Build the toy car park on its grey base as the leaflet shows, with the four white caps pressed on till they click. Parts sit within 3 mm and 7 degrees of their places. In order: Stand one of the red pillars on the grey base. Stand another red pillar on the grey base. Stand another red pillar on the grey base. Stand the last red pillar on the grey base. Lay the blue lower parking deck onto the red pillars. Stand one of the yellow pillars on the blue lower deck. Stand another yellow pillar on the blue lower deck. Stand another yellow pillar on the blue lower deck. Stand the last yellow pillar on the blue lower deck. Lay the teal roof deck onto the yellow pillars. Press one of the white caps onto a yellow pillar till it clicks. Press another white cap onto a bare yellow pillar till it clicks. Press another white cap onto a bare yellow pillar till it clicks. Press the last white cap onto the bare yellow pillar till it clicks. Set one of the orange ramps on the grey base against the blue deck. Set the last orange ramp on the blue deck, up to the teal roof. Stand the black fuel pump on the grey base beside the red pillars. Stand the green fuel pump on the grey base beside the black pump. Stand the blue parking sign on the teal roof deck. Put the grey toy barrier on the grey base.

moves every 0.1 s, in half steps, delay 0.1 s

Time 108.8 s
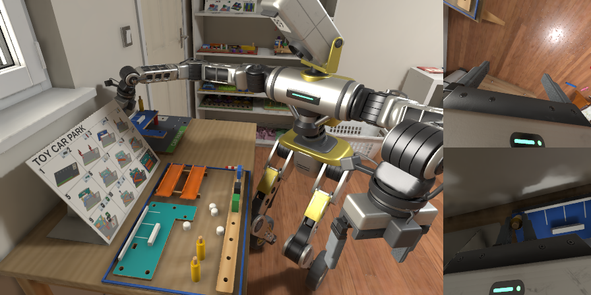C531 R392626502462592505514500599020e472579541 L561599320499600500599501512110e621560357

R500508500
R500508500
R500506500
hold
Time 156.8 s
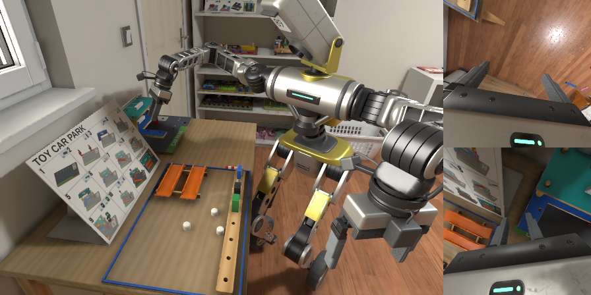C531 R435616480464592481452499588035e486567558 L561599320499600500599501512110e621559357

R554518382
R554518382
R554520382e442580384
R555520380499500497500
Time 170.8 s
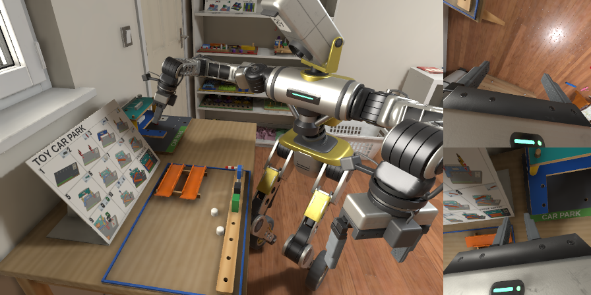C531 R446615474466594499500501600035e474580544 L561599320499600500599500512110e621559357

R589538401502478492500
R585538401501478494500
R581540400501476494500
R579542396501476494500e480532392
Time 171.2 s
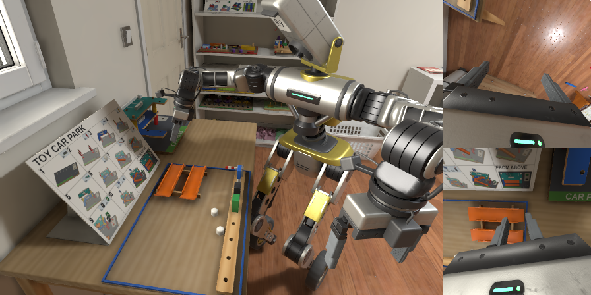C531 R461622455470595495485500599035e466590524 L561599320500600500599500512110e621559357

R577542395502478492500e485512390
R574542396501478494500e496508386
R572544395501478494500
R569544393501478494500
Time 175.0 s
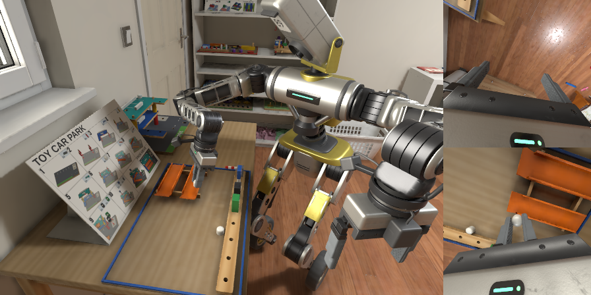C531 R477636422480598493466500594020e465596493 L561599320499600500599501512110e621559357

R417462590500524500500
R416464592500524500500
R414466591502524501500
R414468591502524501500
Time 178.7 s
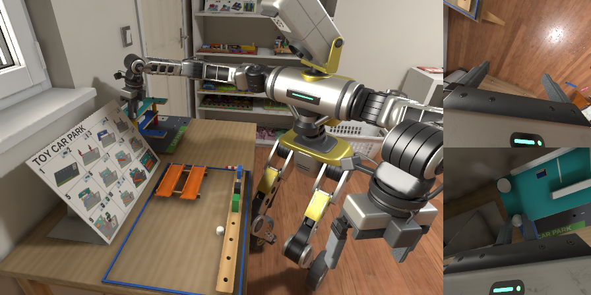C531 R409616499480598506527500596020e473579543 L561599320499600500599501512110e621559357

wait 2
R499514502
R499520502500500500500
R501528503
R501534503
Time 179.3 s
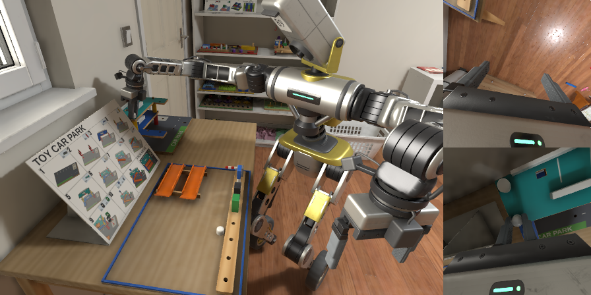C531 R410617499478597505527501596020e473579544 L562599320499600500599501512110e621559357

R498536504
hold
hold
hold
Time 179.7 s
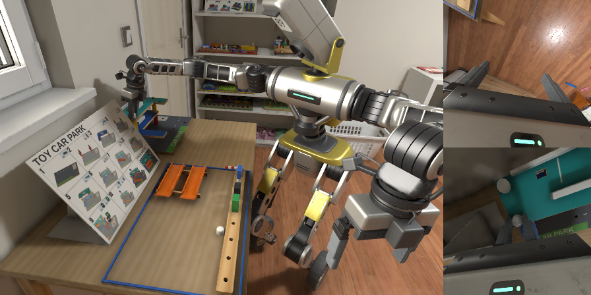C531 R409617499477597505527502596020e474579544 L562599320499600500599501512110e621559357

R500516500501500498500
R500504500500500500510
R500500500500500500509
hold
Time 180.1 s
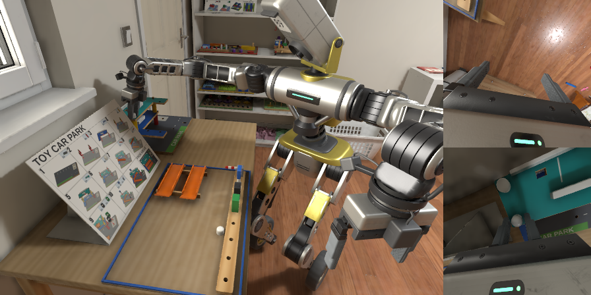C531 R409617499477597505527502596030e474579545 L561599320500600500599500512110e621559357

hold
R500496500
R500486500
R502474496
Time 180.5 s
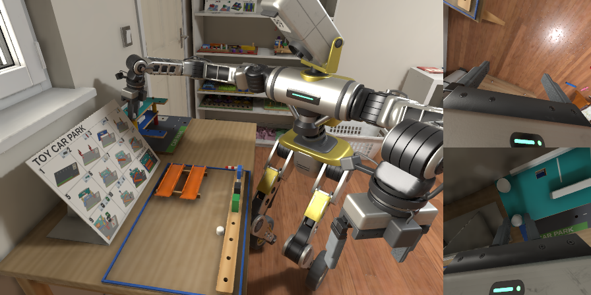C531 R410615499477597505527502596029e474578545 L561599320499600500599501512110e621559357

R513474488
R529484477
R550500462500498500500
R567512451
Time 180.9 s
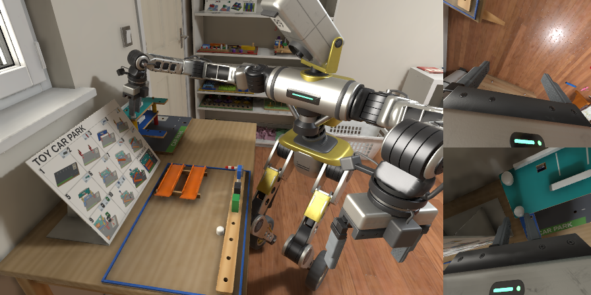C531 R415612494477597504526502596029e474578544 L561599320499600500599501512110e621559357

R583522436501496498500
R595528426499494497500e491500491
R597530417499494497500
R595530413498494499500
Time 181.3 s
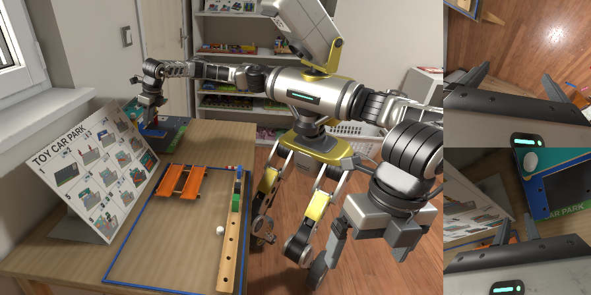C531 R434617479477597504523502597029e472579542 L561599320499600500599501512110e621559357

R591532407501492498500
R586530404501492498506
R581530400501494498500
R579530399501494498500e476526401
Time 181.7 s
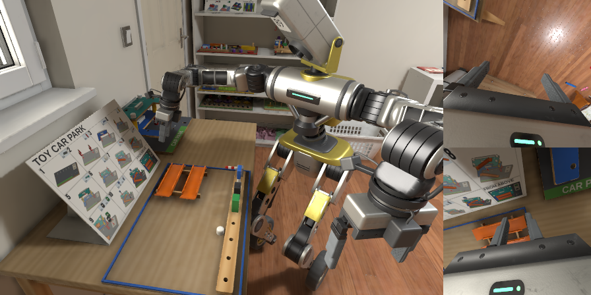C531 R454625455478597503518501598035e466586527 L561599320500600500599500512110e621559357

R578530398499492497500
R575528394498492499500e491512388
R575530394500494500500e497498385
R573530393500494500500e506496385
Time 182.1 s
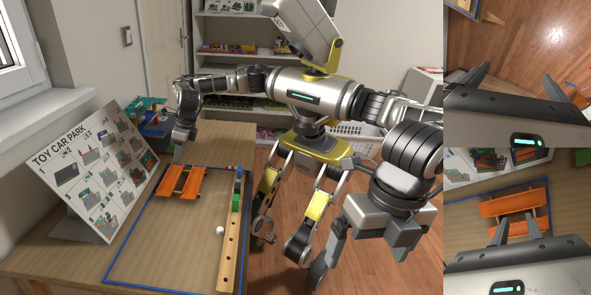C531 R468630435478598503513500599035e463588503 L561599320499600500599501512110e621559357

R570530394499492497500e519510386
R570530392499492497500e530516385
R570530392500494500500
R570528392500494500500
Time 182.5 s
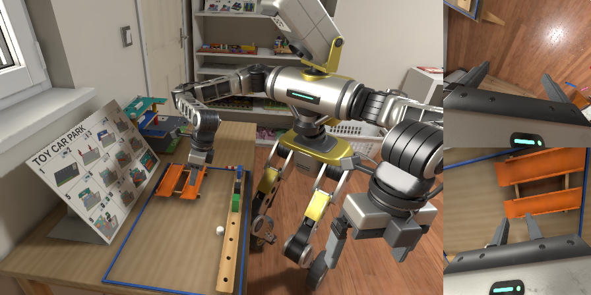C531 R482637412479598502508500600035e468590478 L561599320500600500599500512110e621559357

R569528393498494499500
R562528397498494499500
R555524411498494499500
R545518427
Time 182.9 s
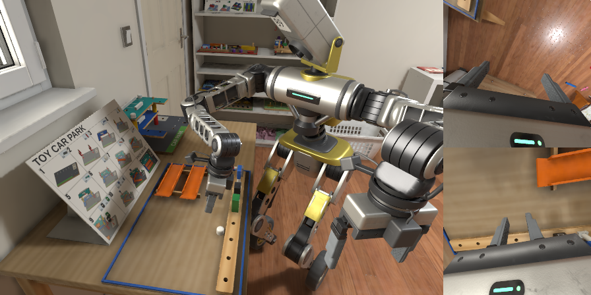C531 R495643390479598501504499600035e481592457 L561599320499600500599501512110e621559357

R531514446
R520510465
R509504482
hold
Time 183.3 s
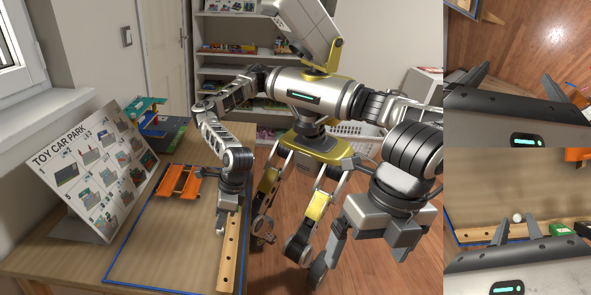C531 R500645382479598501504500600035e489592450 L561599320499600500599501512110e621559357

hold
hold
hold
R500510500
R500522500
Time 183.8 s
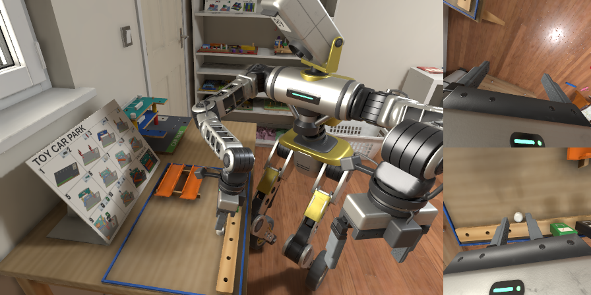C531 R500645382479598500504500600035e488593450 L561599320499600500599501512110e621559357

R500532500
R500536500
R500532500
R500524500
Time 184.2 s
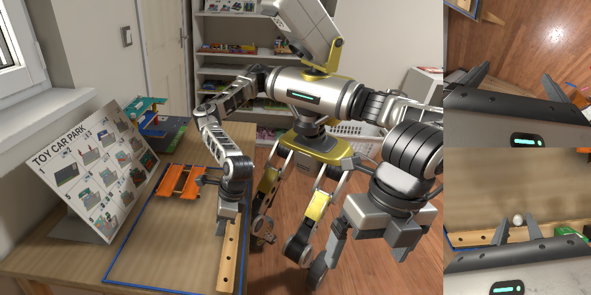C531 R500652382479598501504500600035e489596450 L561599320499600500599501512110e621559357

R500512500
hold
R500500500
R500500500500500500465
hold
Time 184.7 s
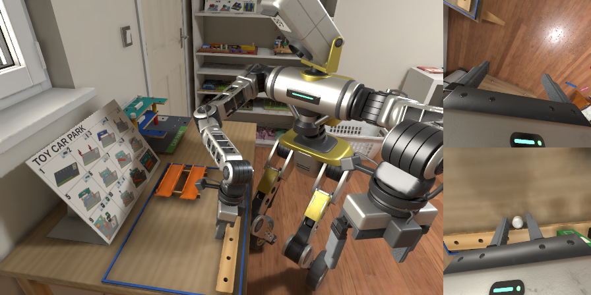C531 R500654382479598500504500600033e490596450 L561599320499600500599501512110e621559357

hold
hold
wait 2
R498486504
R496472509
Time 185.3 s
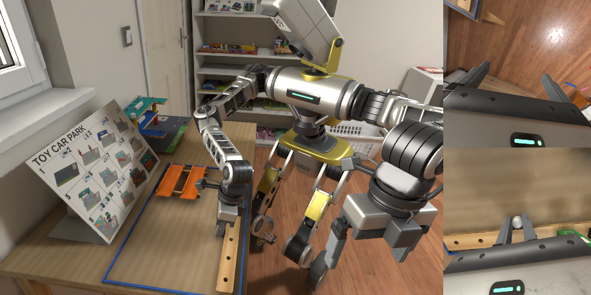C531 R500654382479598501504500600021e489596450 L561599320499600500599501512110e621559357

R486462524
R475460546500502500500
R463458571500506500500
R455460591501510498500
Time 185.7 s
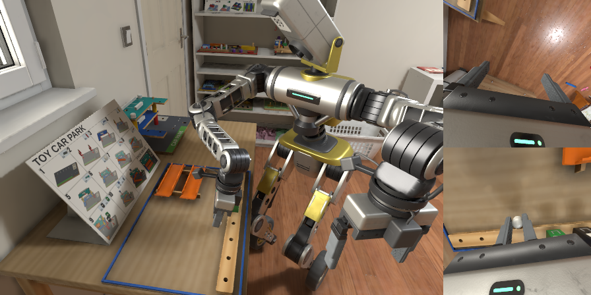C531 R496645389479598500505501600021e481593458 L561599320499600500599501512110e621559357

R446462605503514499500e431480589
R442466612502518501500e435470599
R442470616502520501500e444468604
R442472616503520499500e455478609
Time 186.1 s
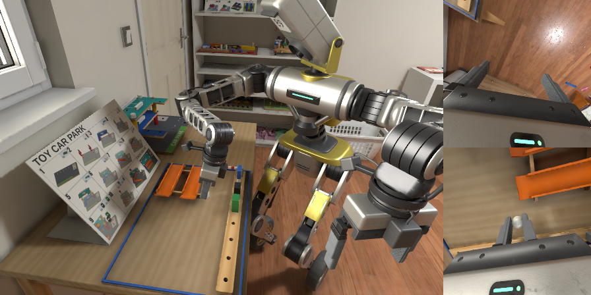C531 R486637412479598502515501599021e467588480 L561599320499600500599501512110e621559357

R442474616503520499500
R439476617501520498500
R439478617501520498500
R441478618503520499500
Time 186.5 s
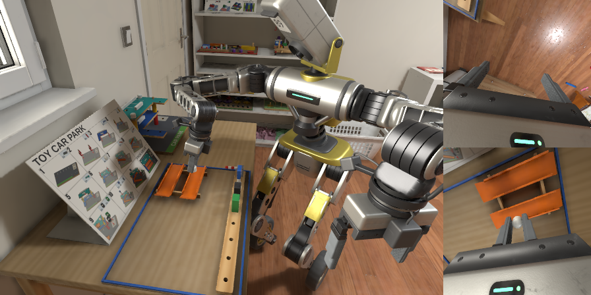C531 R472631440480598506531501595021e462585506 L561599320499600500599501512110e621559357

R442478616502520501500
R440476615502520501500
R440478615500520500500
R440478615500520500500
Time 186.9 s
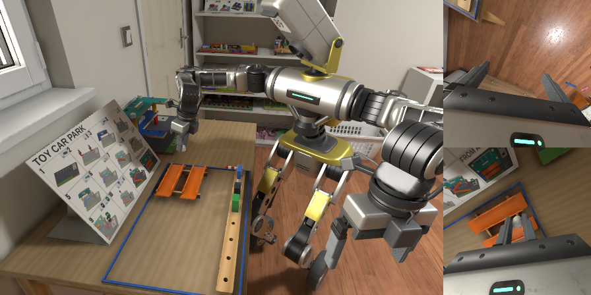C531 R460627465481598509545501589021e467581532 L561599320499600500599501512110e621559357

R442478616502520501500
R442478616502520501500
R440476615500520500500
R440476615500520500500
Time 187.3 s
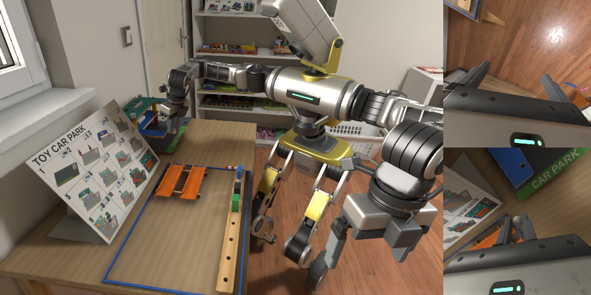C531 R450622487482598511556501583021e479576552 L561599320499600500599501512110e621559357

R440478615502520501500
R442478616502520501500
R442478616502520501500
R442478616500520500500
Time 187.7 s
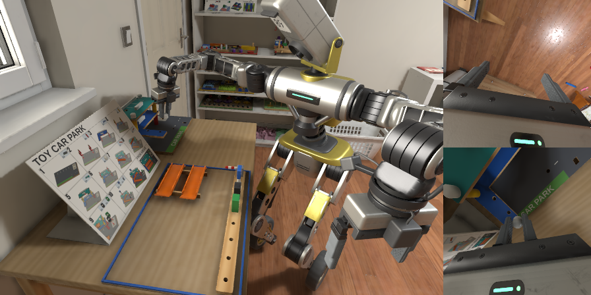C531 R438617512485598514568500574021e490572563 L561599320499600500599501512110e621559357

R440480615500520500500e522496518
R441480614502518501500e516502512
R444484608502514501500e508504506
R447486601502510501500
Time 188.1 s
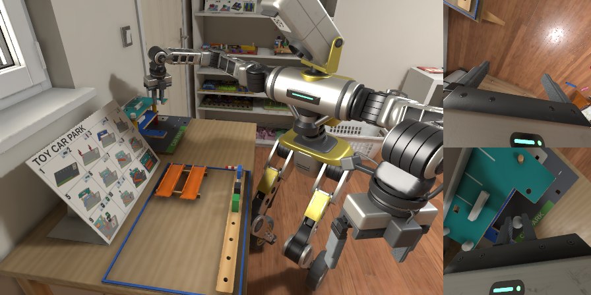C531 R426613537487598516577500564021e494571566 L561599320499600500599501512110e621559357

R455490585502506501500
R465496565
R477502542
R487508522
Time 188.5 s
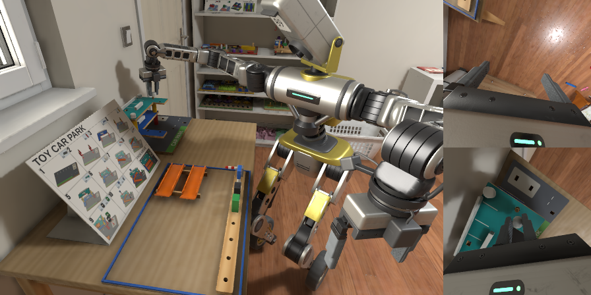C531 R418612554488598516579500561021e493571565 L561599320499600500599501512110e621559357

R494508508
R497504501500502500500
hold
hold
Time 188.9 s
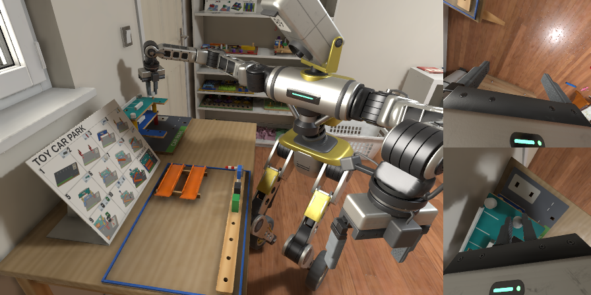C531 R417613556488598517580500560021e493571565 L561599320499600500599501512110e621559357

hold
R501504498
R501508498
R500510500
R500510500
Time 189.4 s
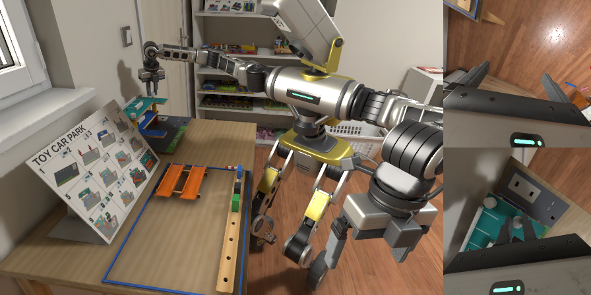C531 R417614556488598517580500560021e493571565 L561599320499600500599501512110e621559357

R500512500
R500512500
R500512500
R500510500
